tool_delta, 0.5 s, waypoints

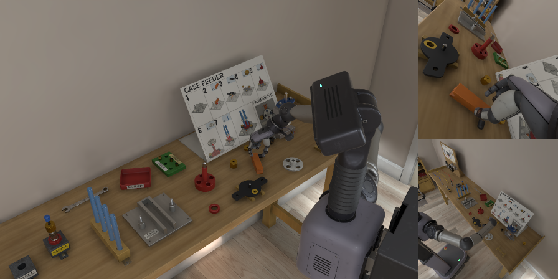R 152 1030 1281, -5 100 -6, -100 -5 0, 18, tips 12 18 105, 12 61 105, 6 37 62, -8 34 55. Base. Camera 1079, -2 60 80, 100 3 0

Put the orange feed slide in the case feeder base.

R487492487477522560501t500500500i500500500m500500500r500500500 B500500500
